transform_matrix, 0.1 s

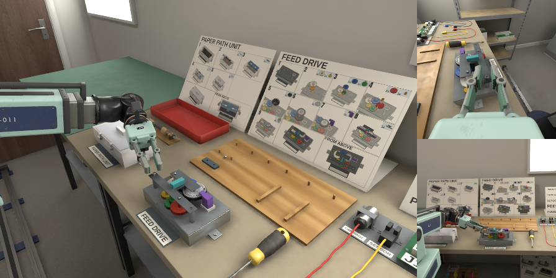R 463 -286 102, -26 -92 -28, -97 26 3, 18. Base. Camera 203 -847 512, 54 68 -50, 77 -63 -4
matrix: -0.045 -0.966 -0.256 0.463 -0.282 0.258 -0.924 -0.286 0.958 0.031 -0.283 0.102; gripper: 0.018
base: 0.000 0.000 0.000

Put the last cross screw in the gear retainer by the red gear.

matrix: -0.296 -0.921 -0.255 0.480 -0.315 0.346 -0.884 -0.287 0.902 -0.181 -0.392 0.120
